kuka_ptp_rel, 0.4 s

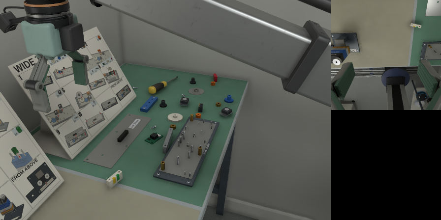R joints -7 109 194 258 0 -109 7, 906 112 316, 0 0 -100, 0 -100 0, 96. Torso joints 580. Base. Camera 576 492 561, 30 -81 -50, -94 -35 0

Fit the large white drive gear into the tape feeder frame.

PTP_REL {A1 0.59, A2 -0.39, A3 -2.0, A4 -2.1, A5 -0.01, A6 0.38, A7 -0.57}
GRIP(86.0)
